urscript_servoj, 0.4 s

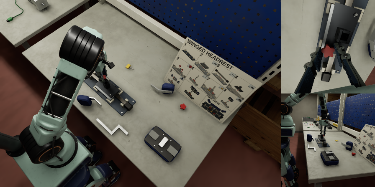R joints 7 42 42 114 -42 41 -58, 422 203 935, -1 1 -100, -87 -49 0, 35. Torso joints 436. Base. Camera 165 -324 1830, 33 30 -90, 68 -73 0
servoj([0.1137, 0.7249, 0.7305, 1.9951, -0.7302, 0.7089, -1.0123])
rq_move(190)
set_torso([0.436])
set_base([0.000, 0.000, 0.0000])

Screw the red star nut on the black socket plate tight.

servoj([-0.0434, 0.6597, 0.5323, 1.9854, -0.5272, 0.6433, -0.3191])
rq_move(202)
set_base([0.000, 0.000, -0.0003])
